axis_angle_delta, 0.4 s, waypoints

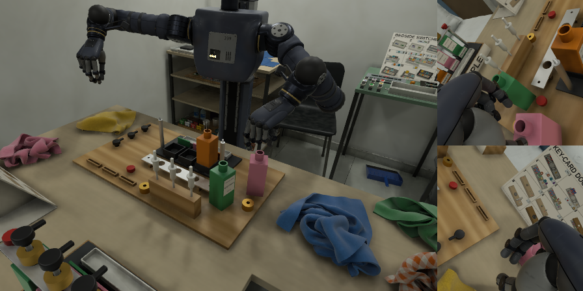R 480 -329 1027, 0 1 -100, 97 26 0, 20, tips 14 29 124, 23 65 125, 6 64 125, -10 40 66, -21 39 60. L 586 305 973, 0 -1 -100, -69 73 0, 29, tips 15 -16 124, 15 -77 125, 6 -43 74, -10 -40 66, -22 -39 59. Base. Camera 1227 435 1357, -80 -31 -52, -38 92 3

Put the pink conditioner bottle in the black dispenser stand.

right position: 0.0 0.0 0.0; gripper: 2.0; thumb: 0.0 0.0 0.0; middle: 0.0 0.0 0.0; ring: 0.0 0.1 -0.1; little: 0.0 0.0 0.0
left position: 0.1 0.4 -0.7; rotation: 0.60 -0.24 0.76 0.3; gripper: 2.7; thumb: 0.0 -0.3 0.0; index: 0.0 0.2 0.0; middle: 0.0 0.0 0.0; ring: 0.0 0.0 0.0; little: 0.0 0.0 0.0
base: 0.0 0.0 0.0
